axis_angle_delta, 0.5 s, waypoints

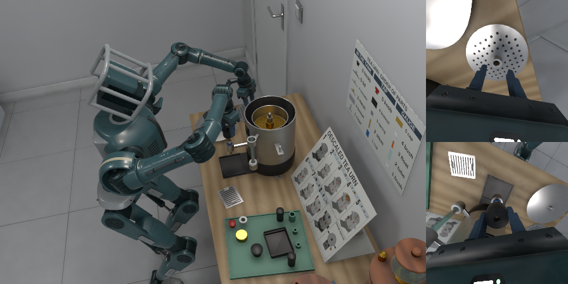R 413 81 224, 0 0 -100, -71 70 0, 43. L 511 436 55, 15 -8 -98, 50 87 1, 44. Base. Camera 518 -1146 1432, -10 69 -71, 99 2 -11

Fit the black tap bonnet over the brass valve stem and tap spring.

right position: 0.0 0.0 -1.4; gripper: 3.3
left position: 0.0 0.0 0.0
base: 0.0 0.0 0.0
